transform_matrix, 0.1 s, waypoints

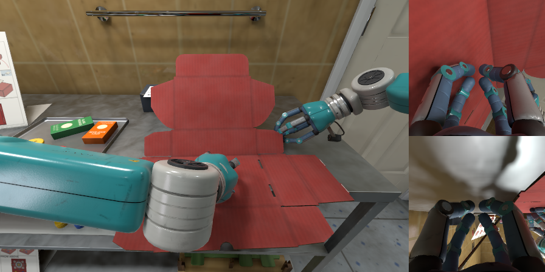R 565 -216 790, 16 74 -65, -60 59 53, 12, tips 0 -13 123, 13 0 123, 0 13 123, -13 0 123. L 430 -38 781, 75 -28 -60, 64 53 56, 13, tips 0 13 123, 13 0 123, 0 -13 123, -13 0 123. Base. Head 0 34. Camera 164 0 1056, 83 0 -56, 0 -100 0
right matrix: -0.781 -0.604 0.156 0.565 -0.310 0.594 0.743 -0.216 -0.541 0.532 -0.651 0.790; gripper: 0.012; thumb: 0.000 -0.013 0.123; index: 0.013 0.000 0.123; middle: 0.000 0.013 0.123; ring: -0.013 0.000 0.123
left matrix: -0.158 0.640 0.752 0.430 0.800 0.529 -0.282 -0.038 -0.579 0.557 -0.596 0.781; gripper: 0.013; thumb: 0.000 0.013 0.123; index: 0.013 0.000 0.123; middle: 0.000 -0.013 0.123; ring: -0.013 0.000 0.123
base: 0.000 0.000 0.000
head: -0.001 0.600

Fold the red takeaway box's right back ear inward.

right matrix: -0.768 -0.617 0.173 0.533 -0.295 0.580 0.760 -0.204 -0.569 0.532 -0.627 0.800; gripper: 0.013; thumb: 0.000 -0.013 0.122; index: 0.014 0.000 0.123; middle: 0.000 0.014 0.123; ring: -0.014 0.000 0.123
left matrix: -0.173 0.645 0.744 0.428 0.804 0.529 -0.272 -0.035 -0.569 0.551 -0.610 0.766; gripper: 0.040; index: 0.046 0.000 0.129; middle: 0.000 -0.039 0.129
base: 0.000 0.000 0.001
head: -0.004 0.599
